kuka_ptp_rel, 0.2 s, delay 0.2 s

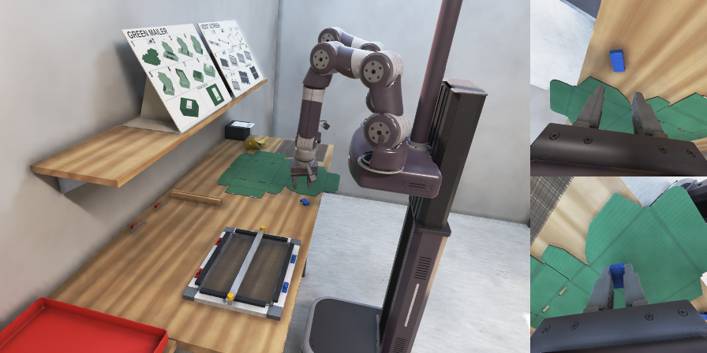R joints 17 26 38 113 -2 4 -70, 330 -272 77, 0 0 -100, -82 57 -1, 20. L joints -25 17 57 103 -65 -21 18, 307 -5 72, 5 -38 -92, 95 30 -7, 43. Torso joints 821. Base. Camera 157 1188 681, 22 -87 -44, -96 -26 4

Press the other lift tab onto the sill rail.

R: PTP_REL {A1 -0.02, A2 0.03, A3 -0.01, A4 -0.05, A5 -0.04, A6 0.04, A7 0.06}
R: GRIP(0.3)
L: PTP_REL {A1 -4.35, A2 5.76, A3 -8.74, A4 4.29, A5 1.84, A6 6.69, A7 8.45}
